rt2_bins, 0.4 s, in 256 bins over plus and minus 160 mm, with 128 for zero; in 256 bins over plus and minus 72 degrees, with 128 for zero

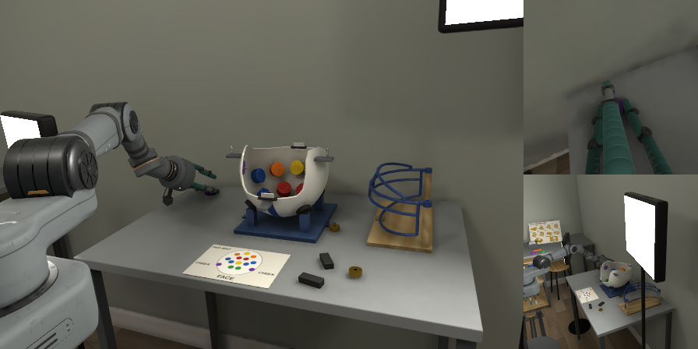R 902 184 30, 85 -16 -50, 9 -90 43, 47. Base. Camera -196 -488 437, 88 38 -29, 38 -92 -7

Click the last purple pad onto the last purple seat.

0 119 125 153 132 133 126 171 128 128 128
